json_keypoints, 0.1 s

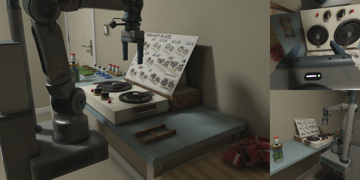R 322 -78 250, -1 -1 -100, 2 100 -1, 106. Base. Camera -216 -890 412, 54 79 -29, 83 -56 0
{"arm": {"points": [322.5, -77.5, 370.4, 320.2, -141.1, 250.7, 323.1, -15.2, 250.0]}, "base": [0.0, 0.0, 0.000]}

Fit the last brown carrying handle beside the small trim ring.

{"done": true}
